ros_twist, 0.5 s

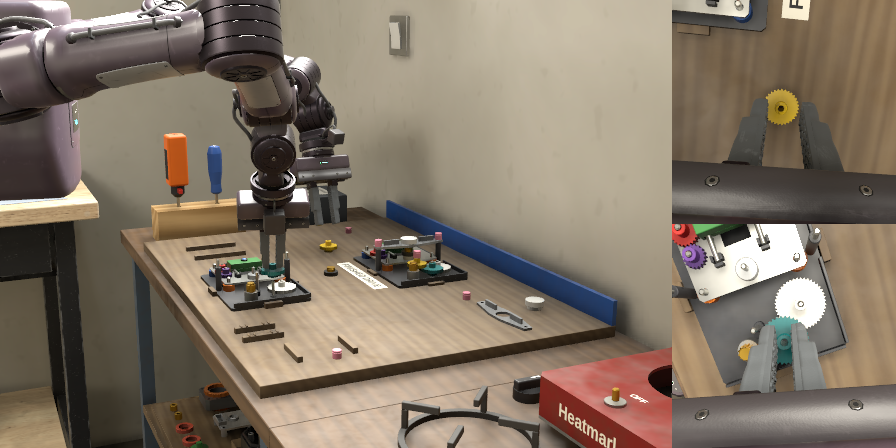R 430 9 87, 3 34 -94, 100 -9 0, 11. L 580 277 84, 6 -34 -94, -98 -18 0, 24. Base. Camera 222 -1383 487, 21 95 -24, 98 -22 -1

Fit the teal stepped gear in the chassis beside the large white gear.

right_twist: {linear: {x: 0.001, y: -0.004, z: -0.015}, angular: {x: 0.00, y: 0.00, z: 0.00}}
right_gripper: {position: 0.000}
left_twist: {linear: {x: 0.000, y: 0.000, z: 0.000}, angular: {x: 0.00, y: 0.00, z: 0.00}}
left_gripper: {position: 0.024}
cmd_vel: {linear: {x: 0.000, y: 0.000}, angular: {z: 0.000}}
